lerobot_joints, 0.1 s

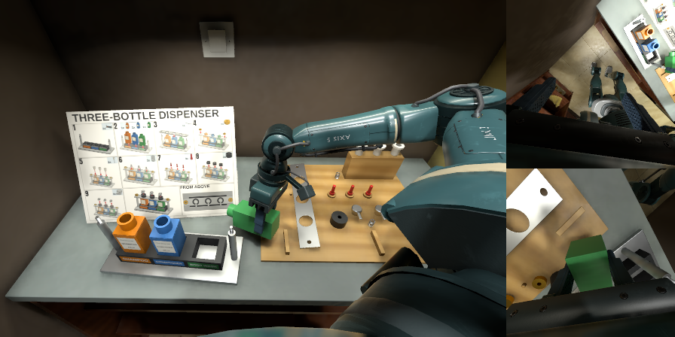R joints 80 69 -99 115 -89 70 18, 366 -270 78, -9 20 -98, -43 88 22, 50. L joints -11 140 49 91 -36 110 -141, 331 253 542, 0 0 -100, 0 -100 0, 110. Torso joints 465. Base. Head -35 41. Camera 99 -48 551, 61 -43 -66, -58 -82 0
{"right_j1.pos": 79.9, "right_j2.pos": 69.2, "right_j3.pos": -99.5, "right_j4.pos": 115.2, "right_j5.pos": -89.5, "right_j6.pos": 69.9, "right_j7.pos": 18.2, "right_grip.pos": 45, "left_j1.pos": -10.5, "left_j2.pos": 140.1, "left_j3.pos": 48.9, "left_j4.pos": 90.7, "left_j5.pos": -36.0, "left_j6.pos": 110.2, "left_j7.pos": -141.3, "left_grip.pos": 100, "t1.pos": 465.1, "forward.pos": 0.0, "left.pos": 0.0, "turn_left.pos": 0.0, "pan.pos": -35.2, "tilt.pos": 41.3}

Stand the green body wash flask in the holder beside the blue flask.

{"right_j1.pos": 81.4, "right_j2.pos": 79.4, "right_j3.pos": -98.4, "right_j4.pos": 120.9, "right_j5.pos": -90.1, "right_j6.pos": 72.9, "right_j7.pos": 10.1, "right_grip.pos": 40, "left_j1.pos": -10.5, "left_j2.pos": 140.2, "left_j3.pos": 48.9, "left_j4.pos": 90.7, "left_j5.pos": -36.0, "left_j6.pos": 110.2, "left_j7.pos": -141.3, "left_grip.pos": 100, "t1.pos": 465.1, "forward.pos": -0.2, "left.pos": -0.1, "turn_left.pos": 0.0, "pan.pos": -35.0, "tilt.pos": 41.3}
